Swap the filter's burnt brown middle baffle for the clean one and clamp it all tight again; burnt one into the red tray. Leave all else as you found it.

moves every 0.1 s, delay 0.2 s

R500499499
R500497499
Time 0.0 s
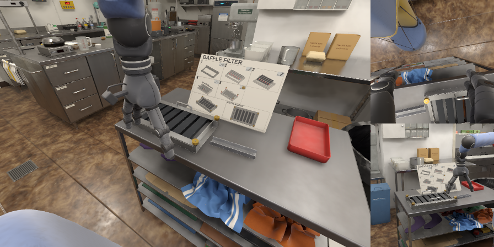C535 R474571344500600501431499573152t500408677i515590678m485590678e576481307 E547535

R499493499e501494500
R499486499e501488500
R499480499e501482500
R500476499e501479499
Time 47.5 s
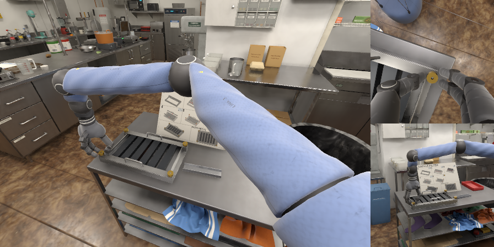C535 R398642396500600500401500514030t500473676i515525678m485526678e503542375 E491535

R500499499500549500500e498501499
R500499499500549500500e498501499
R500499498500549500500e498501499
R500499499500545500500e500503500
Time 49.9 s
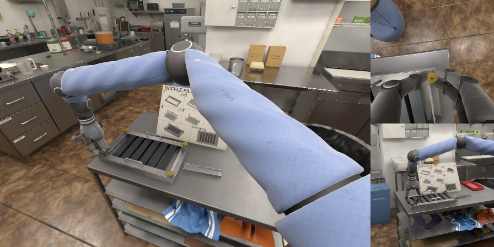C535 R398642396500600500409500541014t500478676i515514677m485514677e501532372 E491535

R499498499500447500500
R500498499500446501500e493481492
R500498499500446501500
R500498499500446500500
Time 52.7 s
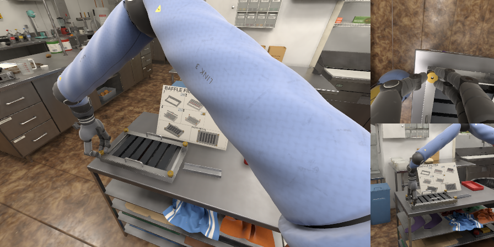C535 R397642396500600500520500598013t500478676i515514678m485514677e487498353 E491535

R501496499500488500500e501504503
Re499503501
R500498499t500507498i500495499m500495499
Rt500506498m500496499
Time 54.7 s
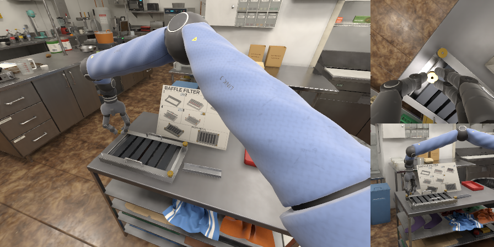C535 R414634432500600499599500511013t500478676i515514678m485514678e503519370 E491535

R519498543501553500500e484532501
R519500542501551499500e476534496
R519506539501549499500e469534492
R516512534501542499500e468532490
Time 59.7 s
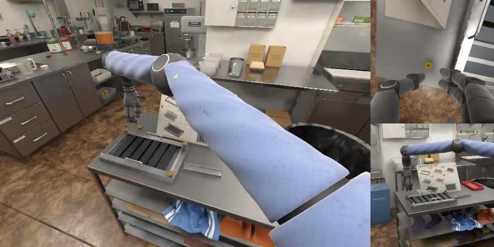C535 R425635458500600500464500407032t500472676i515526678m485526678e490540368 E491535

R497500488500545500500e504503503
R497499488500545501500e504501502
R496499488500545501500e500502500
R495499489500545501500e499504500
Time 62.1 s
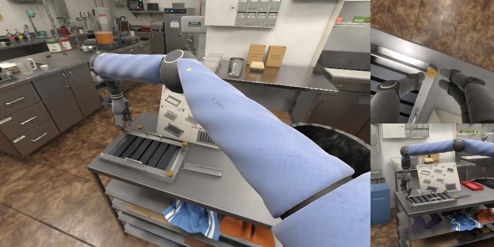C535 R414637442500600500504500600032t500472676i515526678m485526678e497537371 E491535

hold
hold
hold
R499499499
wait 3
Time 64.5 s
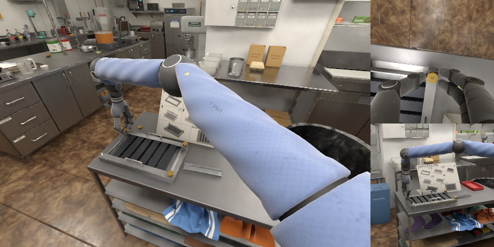C535 R413642442500600500525500597025t500475676i515523678m485523678e496540371 E491535

R501499499500497500500t500499500i500495500m500496500
R500499499501495500500t500499500i500495500m500495500e493501497
R501499499501491500500i500495500
R500499498500478500500i500495500m500495500
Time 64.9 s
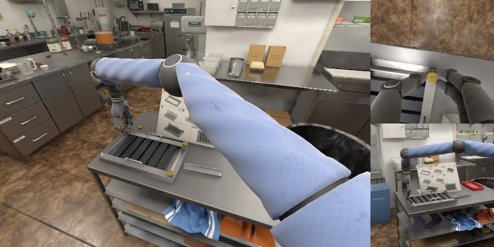C535 R414642442500600500522500598020t500476677i515517678m485519678e496540371 E491535

R501499498500465500500i500495500m500501500
R500499497500455500500t500505499i500497499m500498499e492490495
R501499498500449499500t500512496i500492496m500492497
R500498498500445499500t500518493i500487494m500486495
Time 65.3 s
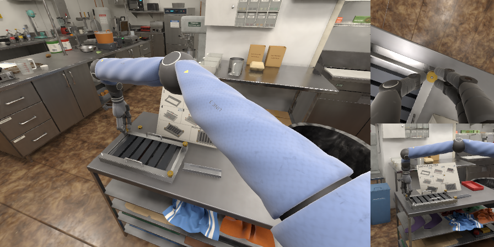C535 R414642442500600500485500599017t500475677i515514679m485516678e496536371 E491535

R501498498500446500500t500518492i500485493m500485494
R501498498500445500500t500518492i500484493e495485494
R501498498500445500500t500518493
R501497498500446500500
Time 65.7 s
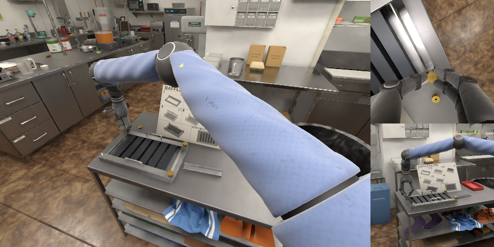C535 R414642442500600500426500567013t500478676i515513678m485514677e495531369 E491535

R501497498500446500500
R502497499500445500500e491484491
R502497498500445500500
R502497498500445500500
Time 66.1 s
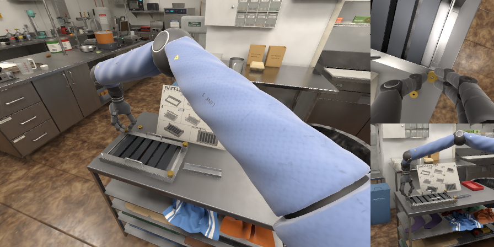C535 R414643442500600500400500495013t500478676i515513678m485514677e493523366 E491535

R502497498500447500500
R502497498500448500500
R501497498500450500500
R501497498500451500500
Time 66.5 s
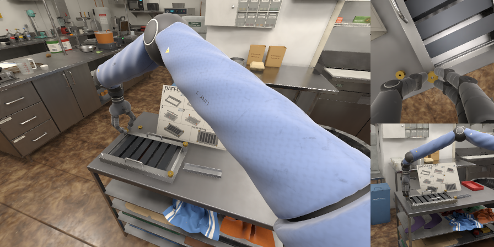C535 R414643442500600499434500425013t500479676i515513678m485514677e490515362 E491535

R502498498500450500500
R502498498500451500500
R502497498500451500500
R502498498500451500500
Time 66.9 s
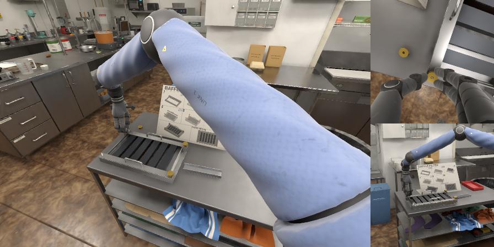C535 R414643442500600500509500400013t500478676i515513678m485514677e489514361 E491535

R502498499500451500500
R501498499500451500500
R501498498500451500500
R501498498500450500500
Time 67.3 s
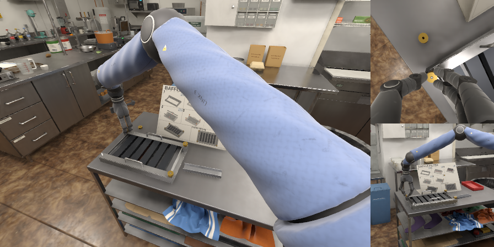C535 R414643442500600500572500431013t500478676i515512678m485513677e490514361 E491535

R501498498500450500500
R501498498500451500500
R501498498500451500500
R501498498500451500500
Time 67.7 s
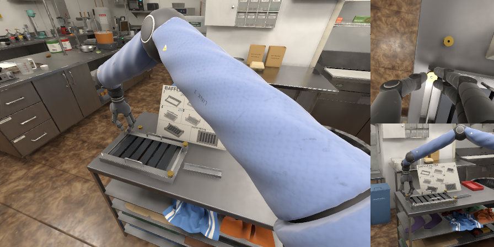C535 R414643442500600500599500487013t500478676i515513678m485513677e490514361 E491535

R501498498500451500500
R501498498500451500500
R502498498500459500500
R502498497500479500500
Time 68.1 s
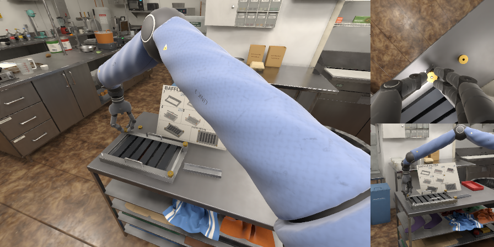C535 R413643442500600500584500555013t500478676i515513678m485513677e490513361 E491535

hold
R501498498500500499500
hold
hold
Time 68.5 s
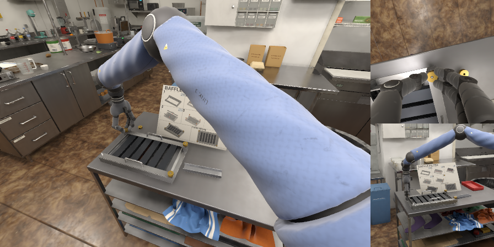C535 R414643442500600500558500582012t500478676i515513678m485513677e490514361 E491535

hold
R502498498500503500500t500510497i500492497m500493498
R502498498500509500500t500501500i500499500m500499500e503514506
R501498498500523500500t500499500i500501500m500501500
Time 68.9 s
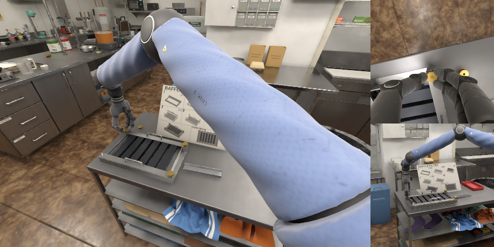C535 R413643442500600500558500582013t500478676i515513678m485513677e489514361 E491535

R501499498500537500500t500497500i500502500m500502500
R501499498500547500500t500497499i500503499m500503499
R500500498500552500500t500494499i500509499m500509499
R499500499500553500500t500494500i500512499m500509500
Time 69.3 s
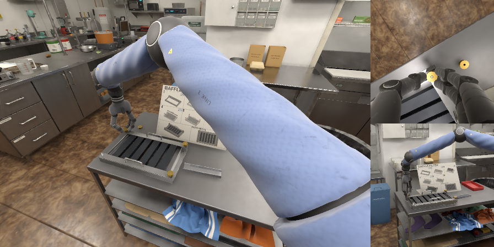C535 R414642442500600500588500547019t500474677i515516678m485515678e492519365 E491535

R499500499500554500500i500509500m500508501
R500499499500554500500t500501501i500504501
R500499498500554500500t500504500
R500499498500554499500i500499500
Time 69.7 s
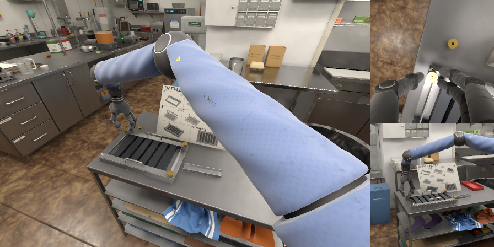C535 R414642442500600500598500481033t500469676i515526678m485524678e494525368 E491535

R500500498500554499500t500502500
R499499498500554500500
R500499499500554500500
R500499499500554500500
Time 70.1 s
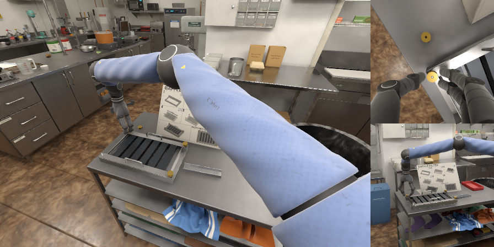C535 R414642442500600500548500412030t500473677i515526678m485525678e496535370 E491535

R500500498500554500500
R500499498500554500500
R501499499500553500500
R500499498500553500500e491514497
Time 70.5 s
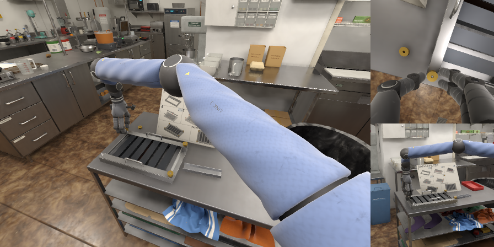C535 R414642442500600500472500404030t500473677i515526678m485525678e496542371 E491535

R501500498500551500500e492509497
R500499498500549500500e491505496
R500499498500549500500e494504497
R500498498500548501500e493504497
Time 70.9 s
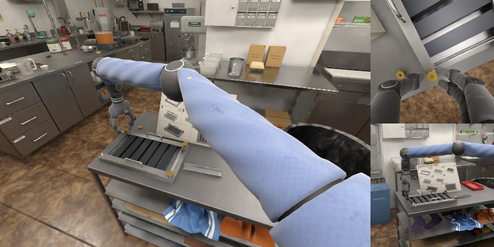C535 R414643442500600500414500449030t500473677i515526678m485525678e496545372 E491535

R501498498500549501500e493503497
R501498498500549501500
R500499498500549501500e495505498
R501499499499549500500e492502496
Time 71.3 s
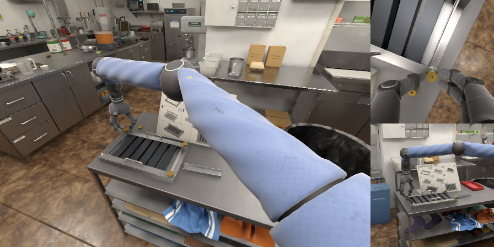C535 R414642442500600500400500508030t500473677i515526678m485525678e496544372 E491535

R500499498499549500500
R500499498500549500500e493505497
R501499498500549500500e496502498
R501498498500549500500e496502498
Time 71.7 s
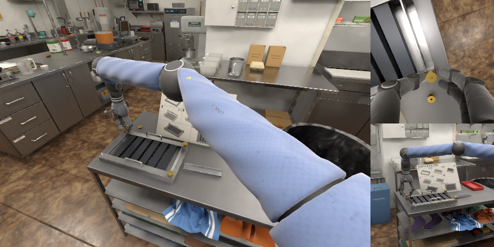C535 R414642442500600500436500577030t500473677i515526678m485525678e496545372 E491535

R500499498500549501500e495504498
R500499498500548500500e493505497
R500499499500544500500e493505497
R500499498500528500500
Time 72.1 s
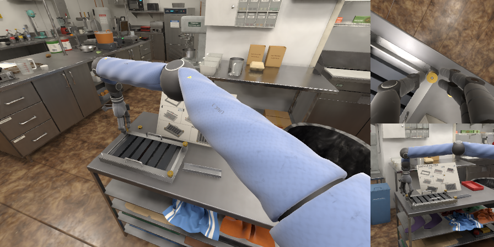C535 R414642442500600500502500600030t500473677i515526678m485525678e496544372 E491535

hold
hold
hold
R501498498t500505500i500496500m500495500
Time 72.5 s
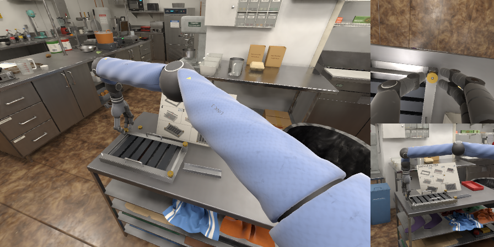C535 R414643442500600500526500597030t500473677i515526678m485525678e496545372 E491535

R502498497e499498499
R501499497500499500500t500505500i500496500m500495500
R501499498t500505500i500495500m500495500
R500499498500498500500t500501500m500495500
R501499499500497500500t500499500i500496500m500495500
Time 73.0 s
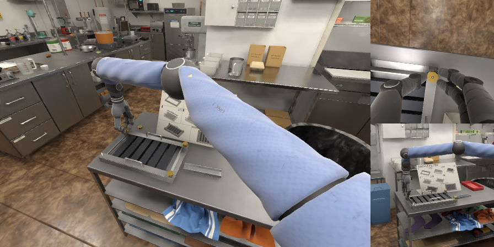C535 R414642442500600500525500597021t500477677i515522678m485520678e496543372 E491535

R500499499500495500500i500495500m500499500
R500499498501491500500
R500499498501478500500i500495500m500501500
R501499498500465500500t500503499i500499499m500497499
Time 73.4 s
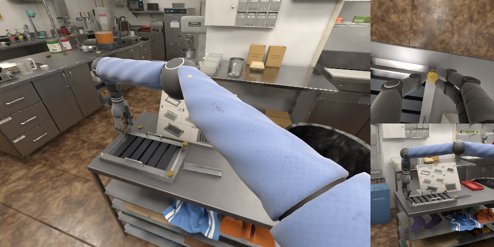C535 R414642442500600500520500598018t500477677i515517678m485517678e497542372 E491535

R500499498500454500500t500507497i500496498m500494498
R500498498500449500500t500511496i500493497m500491497e492489495
R500498498500446499500t500512496i500491497m500491497
R500498498500444499500
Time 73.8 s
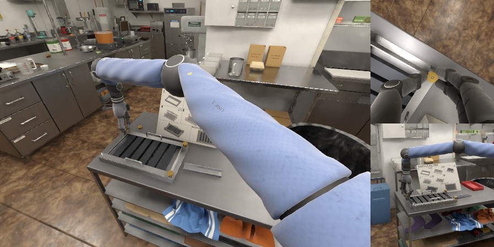C535 R414642442499600500467500594015t500478676i515516678m485516678e497538371 E491535

R500497498500442500500
R501498498500442500500e493485494
R501498498500443500500
R500498498500444500500
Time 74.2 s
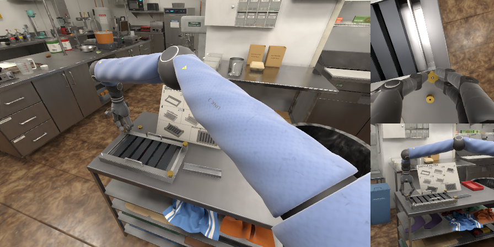C535 R414642442500600500408500540014t500479676i515515678m485516678e496531370 E491535

R500498498500443500500
R500498498500442500500
R500498498500443500500e489485490
R501498497500443500500
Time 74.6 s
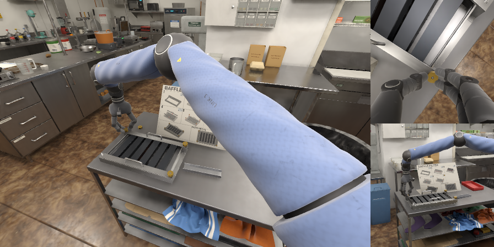C535 R414643442500600499408500460014t500479676i515515678m485516678e493524367 E491535

R501497497500443500500
R501497497500443500500
R501498497500445500500
R501498497500448500500
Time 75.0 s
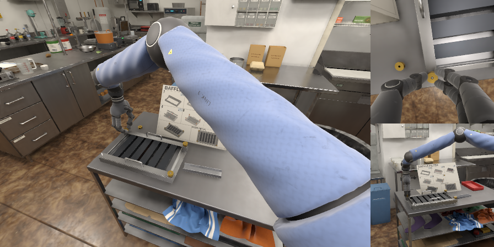C535 R414642442500600499467499406014t500478677i515514678m485515678e490515362 E491535

R501498497500450501500
R501498498500450501500
R501498498500450500500i500495498
R501498497500450500500
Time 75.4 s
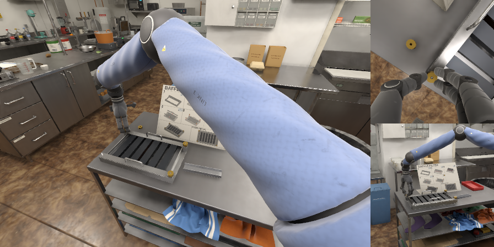C535 R414642442500600500540500409014t500477677i515513677m485514678e490513361 E491535

R501498497500450500500
R501498497500451500500
R501498497500451500500
R501498497500451500500
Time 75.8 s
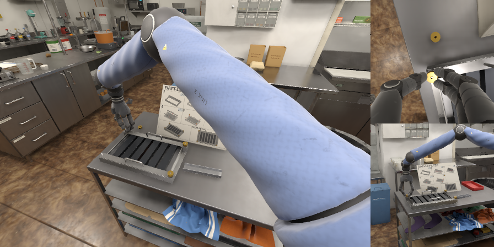C535 R414642442500600500591500459014t500477677i515513677m485514678e490513361 E491535

R501498497500451500500
R501498497500451500500
R501498497500450500500t500514495m500495498
R502498497500450500500
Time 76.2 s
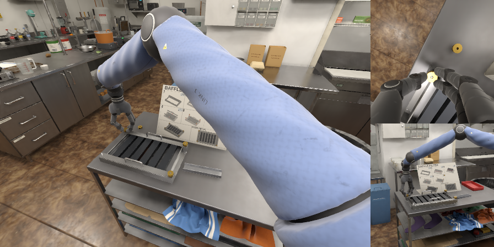C535 R414642442500600500596500529014t500477677i515514678m485514677e490513361 E491535

R502498498500450500500
R502498498500453500500
R502498498500467500500
R502498498500485500500
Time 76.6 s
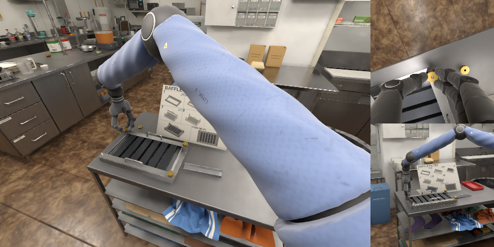C535 R413642442500600501560500580013t500479677i515515678m485514678e490513361 E491535

Rt500511496i500491497m500493498
hold
Rt500509496i500492497
R502499499500503500500t500504499i500497499m500497499
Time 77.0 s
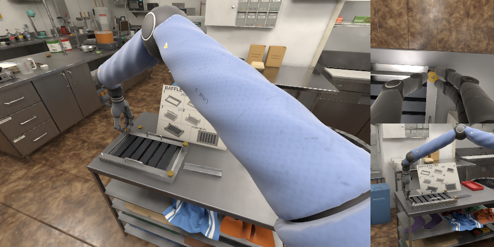C535 R413642442499600501533500594013t500480677i515516678m485515678e490512361 E491535

R502499499500507500500t500499500i500501500m500501500
R502499499500524500500t500498500i500502500m500502500
R501499499500543500500t500497500i500503500m500503500e503524510
R500499499500554500500t500497500i500504500m500504500
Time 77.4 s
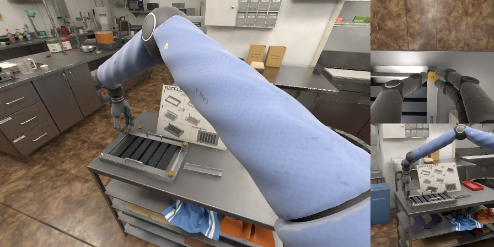C535 R414642442500600501546500589017t500477677i515518678m485516678e491514362 E491535

R500500499500556500500t500494500i500508500m500508500e503533512
R500499499500556500500
R500500499500556500500i500504500m500505500
R500499499500556500500t500501500
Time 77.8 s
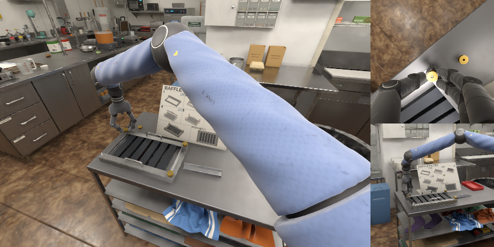C535 R414642442499600500595500530029t500472677i515525678m485523678e495524367 E491535

R500500497500556500500
R500499498500557500500
R500500499499557499500
R500499499499557500500
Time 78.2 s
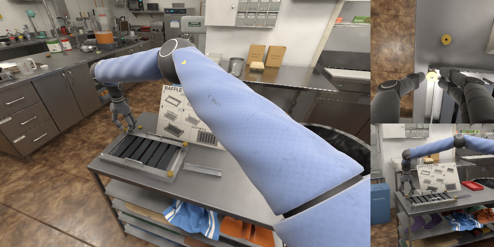C535 R414642442500600501587501451030t500473677i515526678m485525678e497532370 E491535

R500499498500556500500
R501499498500555500500
R500499498500555500500
R500500498500552500500
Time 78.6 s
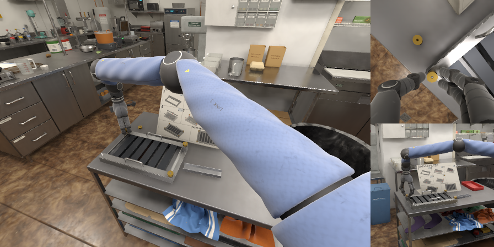C535 R414642442500600500523500403030t500473677i515526678m485525678e497540372 E491535

R500499498500551500500
R500500498499550500500e490510496
R500499498499549500500
R500498498500549500500e491503496
